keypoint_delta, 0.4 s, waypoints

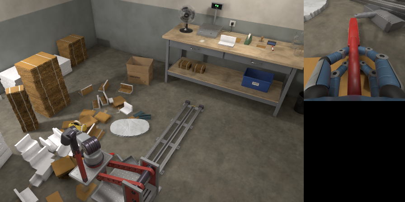R -618 2114 1681, 80 55 24, 28 0 -96, 15, tips 18 -16 146, 18 15 146, -18 4 145, -18 -5 146. Base. Camera 2169, 0 61 79, 100 0 0

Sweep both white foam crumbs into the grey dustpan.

R526495419505503482496503511t500529485i501458471m500463470r500538471 B500500500
